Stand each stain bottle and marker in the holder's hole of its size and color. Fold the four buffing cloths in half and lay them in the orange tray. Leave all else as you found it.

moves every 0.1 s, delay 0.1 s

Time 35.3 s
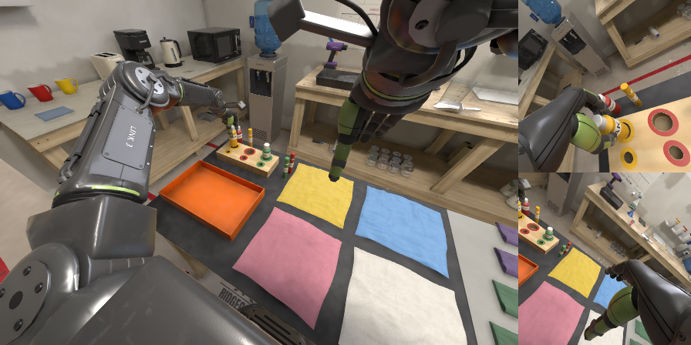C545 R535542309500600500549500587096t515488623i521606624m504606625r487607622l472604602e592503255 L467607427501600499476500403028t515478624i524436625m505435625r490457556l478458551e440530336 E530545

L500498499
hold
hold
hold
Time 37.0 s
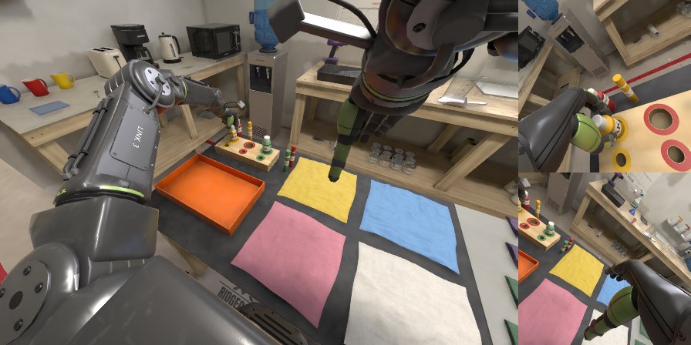C545 R535542309500600500549500587096t515488623i521606624m504606625r487607622l472604602e592504256 L467608427502600499476499403028t515478624i523436625m505435625r490457556l478458551e443529336 E530545

Lt500501500i500499500m500499500
Lt500502500i500497500m500497500
Lt500504500i500495500m500495500
Lt500511500i500484500m500485500r500500503l500501502
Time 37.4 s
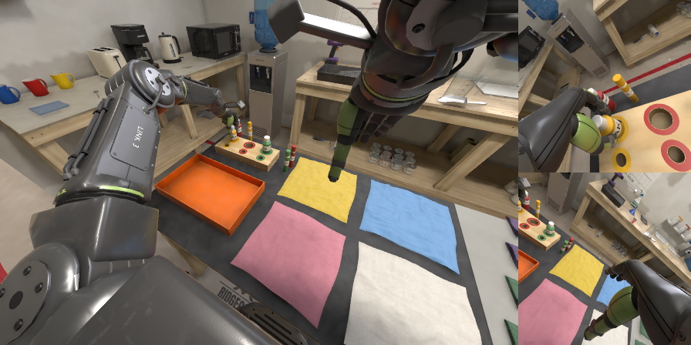C545 R535542309500600500549500587096t515488623i521606624m504606625r487607622l472604602e592504256 L467608427502600499476499403032t515481624i524434625m505433625r490457556l478458551e443529336 E530545

Li500486500m500487500r500501503l501502505
Lt500504500m501491500r500502507l500501504
Lt500498500
Lr500500504l500500502
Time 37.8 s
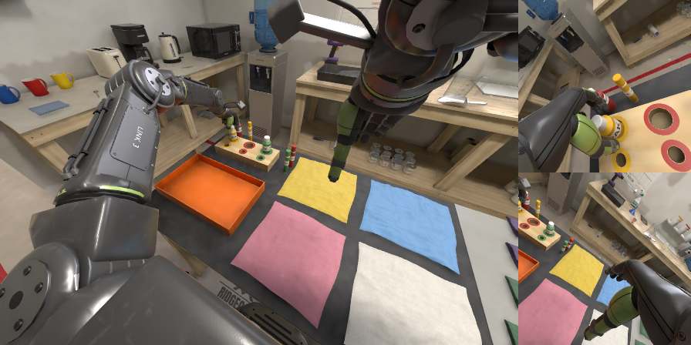C545 R535542309500600500549500587096t515488623i521606624m504606625r487607622l472604602e592504256 L467608427502600499476499403055t515489625i524420625m506420625r490459561l478460555e443529336 E530545

Lr500500502
Lr500500502
Ll501500502
Lr500500502
hold
Lt500497500i500504500m500504500l500501501
L501495498t500495500i500505500m500505500l500501501
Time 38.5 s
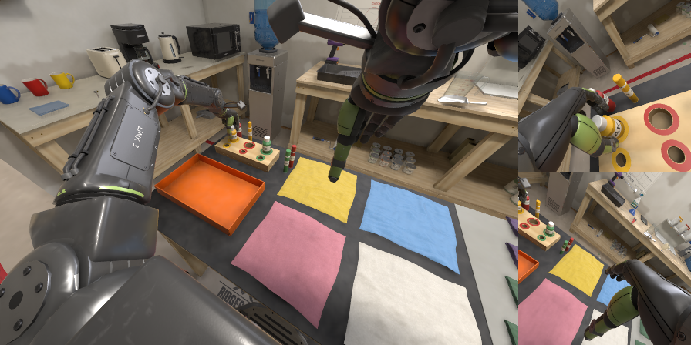C545 R535542309500600500549500587096t515488623i521606624m504606625r487607622l472604602e592504256 L467608427502600499476499403052t515487625i524419625m506419625r490459566l479460559e443529336 E530545

L501489498i500505500m500505500
L500481498t500495500i500501500m500502500r500500499
L500473498t500499500i500501500m500501500r500501500e493493496
L500465496t500496500i500502500m500503500r500500499e488491495
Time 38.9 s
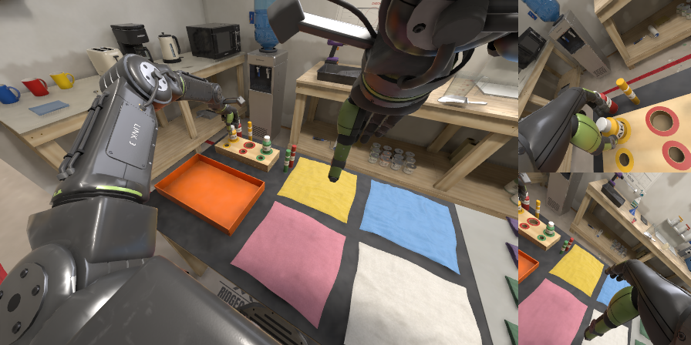C545 R535542309500600500549500587096t515488623i521606624m504606625r487607622l472604602e592504256 L467603427502600499475499403042t515481625i524424625m506425625r490459566l478461559e442527335 E530545

L499458494t500501500i500501500m500501500r500501500e485488492
L498461483500499500500t500501500m500499500e481478487
L496472468500497500500e476470480
L496481459500497500500m500499500e473469475
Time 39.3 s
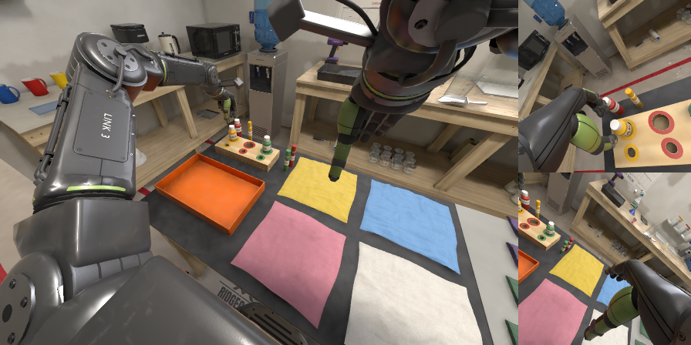C545 R535542309500600500549500587096t515488623i521606624m504606625r487607622l472604602e592504256 L466587422502600499477500403041t515481625i524425625m506425625r490460566l478461559e435520331 E530545

L495488454500497500500r500499500e472474474
L495491454500496501500e471482475
L495492454500496501500e474483474
L495492454499497501500e478484473
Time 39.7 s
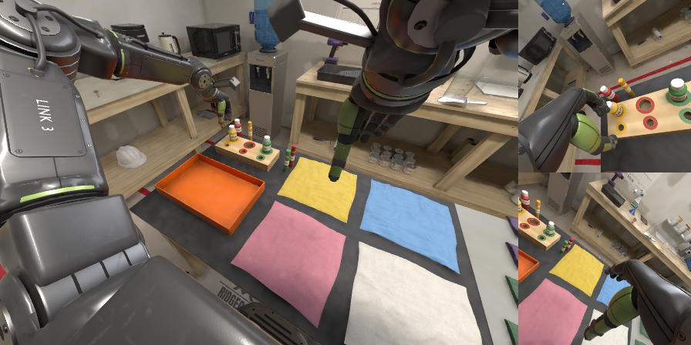C545 R535542309500600500549500587096t515488623i521606624m504606625r487607622l472604602e592504256 L465582404501600500482501402042t515482625i524425625m506425625r490460566l478461559e423508320 E530545

L495492454499497500500e477488473
L495492454499496500500e478489473
L495491454500496501500e482488472
L495491454500497501500e478496473
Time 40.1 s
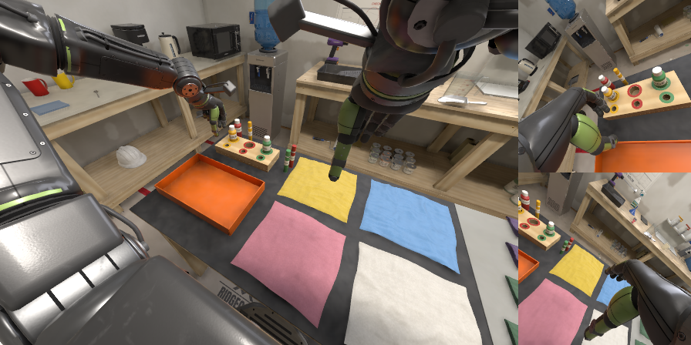C545 R535542309500600500549500587096t515488623i521606624m504606625r487607622l472604602e592504256 L463579384502600500487501401042t515482625i524425625m506425625r490460566l478461559e413502307 E530545

L495492454499497501500e477500473
L495493460499497501500
L496494468499497501500
L498495476
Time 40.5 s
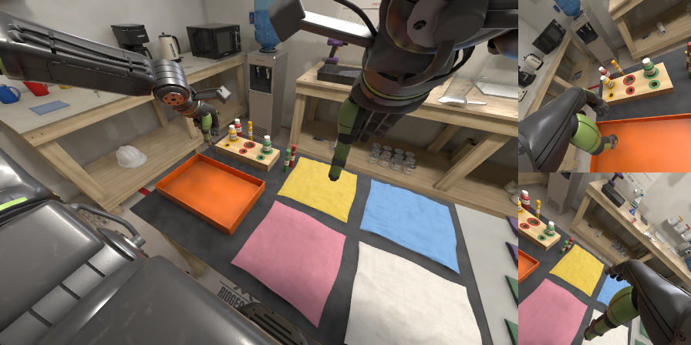C545 R535542309500600500549500587096t515488623i521606624m504606625r487607622l472604602e592504256 L461576367501600501491501400042t515482625i524425625m506425625r490460566l478461559e405499295 E530545

L499497483499499500500
L499498491
hold
hold
